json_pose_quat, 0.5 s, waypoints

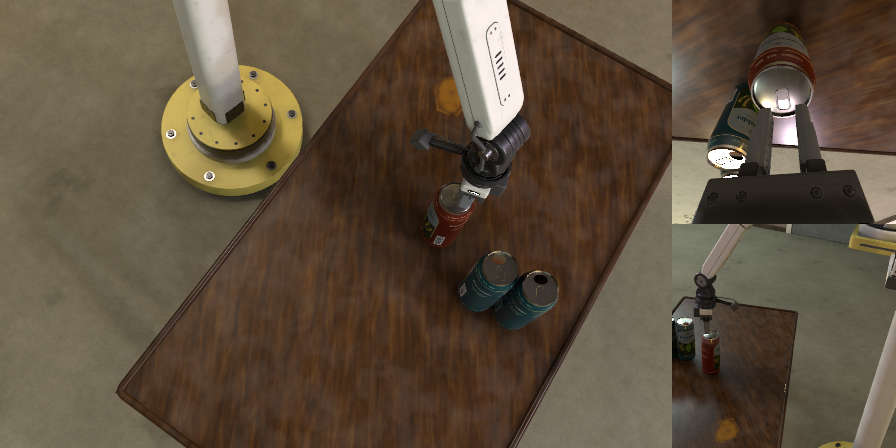R 615 35 603, 0 0 -100, -45 89 0, 19. Camera 739 -421 1539, -23 27 -94, 69 73 4
{"arm": {"position": [0.615, 0.035, 0.603], "rotation": [0.001, 0.230, -0.973, 0.000], "gripper": 0.019}}

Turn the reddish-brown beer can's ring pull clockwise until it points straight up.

{"arm": {"position": [0.617, 0.035, 0.588], "rotation": [0.000, 0.229, -0.973, 0.000], "gripper": 0.020}}
